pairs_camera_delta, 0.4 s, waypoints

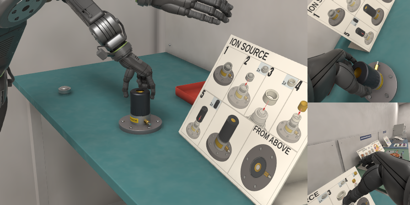R 107 -180 969, 67 38 64, 68 3 -73, 81, tips 13 -10 103, 18 89 104, 3 90 105, -11 90 102, -24 88 86. L -40 -22 1371, -2 93 37, -99 -7 12, 41, tips 13 -2 105, 12 -76 105, 5 -36 62, -8 -35 53, -18 -33 47. Base. Camera 575, 0 -93 -37

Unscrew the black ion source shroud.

R: position x=+0 y=+0 z=+0 rotation rx=+0.0 ry=+0.1 rz=+0.0 | L: position x=+3 y=-1 z=+1 rotation rx=-0.7 ry=+46.0 rz=+17.3 grip=-1 thumb thumb_x=+0 thumb_y=+0 thumb_z=+0 index index_x=+0 index_y=+0 index_z=+0 middle middle_x=+0 middle_y=+0 middle_z=+0 ring ring_x=+0 ring_y=+0 ring_z=+1 little little_x=+0 little_y=+0 little_z=+1 | base forward=+0 left=+0 turn_left=+0.0
